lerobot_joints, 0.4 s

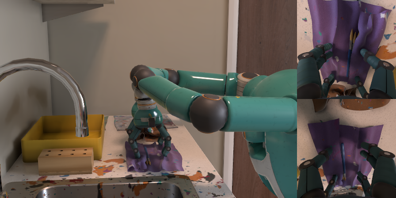R joints 112 46 -64 90 99 -102 -111, 508 -65 29, -9 0 -100, -100 -1 9, 71, tips 0 -45 145, 12 43 146, -12 43 147. L joints 113 43 -65 88 -82 101 70, 509 45 27, -8 0 -100, 100 0 -8, 70, tips 0 44 145, 12 -43 146, -12 -43 146. Torso joints 392. Base. Camera 637 1159 412, -11 -98 -18, -99 11 -1
{"right_j1.pos": 111.9, "right_j2.pos": 46.4, "right_j3.pos": -64.5, "right_j4.pos": 89.5, "right_j5.pos": 98.6, "right_j6.pos": -101.6, "right_j7.pos": -111.4, "right_grip.pos": 56, "right_thumb_x.pos": 0.0, "right_thumb_y.pos": -44.7, "right_thumb_z.pos": 145.5, "right_index_x.pos": 11.5, "right_index_y.pos": 43.0, "right_index_z.pos": 146.5, "right_middle_x.pos": -11.5, "right_middle_y.pos": 43.0, "right_middle_z.pos": 146.5, "left_j1.pos": 113.1, "left_j2.pos": 43.4, "left_j3.pos": -65.5, "left_j4.pos": 87.8, "left_j5.pos": -82.3, "left_j6.pos": 100.9, "left_j7.pos": 70.3, "left_grip.pos": 55, "left_thumb_x.pos": 0.0, "left_thumb_y.pos": 44.2, "left_thumb_z.pos": 145.0, "left_index_x.pos": 11.5, "left_index_y.pos": -42.9, "left_index_z.pos": 146.2, "left_middle_x.pos": -11.5, "left_middle_y.pos": -42.5, "left_middle_z.pos": 146.3, "t1.pos": 392.0, "forward.pos": 0.0, "left.pos": 0.0, "turn_left.pos": 0.0}

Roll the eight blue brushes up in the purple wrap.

{"right_j1.pos": 111.5, "right_j2.pos": 47.1, "right_j3.pos": -64.1, "right_j4.pos": 92.2, "right_j5.pos": 99.0, "right_j6.pos": -101.5, "right_j7.pos": -109.4, "right_grip.pos": 55, "right_thumb_x.pos": 0.0, "right_thumb_y.pos": -43.6, "right_thumb_z.pos": 145.5, "right_index_x.pos": 11.5, "right_index_y.pos": 43.4, "right_index_z.pos": 146.5, "right_middle_x.pos": -11.5, "right_middle_y.pos": 43.4, "right_middle_z.pos": 146.5, "left_j1.pos": 112.7, "left_j2.pos": 44.1, "left_j3.pos": -65.2, "left_j4.pos": 90.5, "left_j5.pos": -81.8, "left_j6.pos": 100.8, "left_j7.pos": 72.3, "left_grip.pos": 55, "left_thumb_x.pos": 0.0, "left_thumb_y.pos": 44.0, "left_thumb_z.pos": 145.9, "left_index_x.pos": 11.5, "left_index_y.pos": -43.2, "left_index_z.pos": 146.2, "left_middle_x.pos": -11.5, "left_middle_y.pos": -43.4, "left_middle_z.pos": 146.2, "t1.pos": 391.9, "forward.pos": -0.1, "left.pos": 0.2, "turn_left.pos": 0.0}
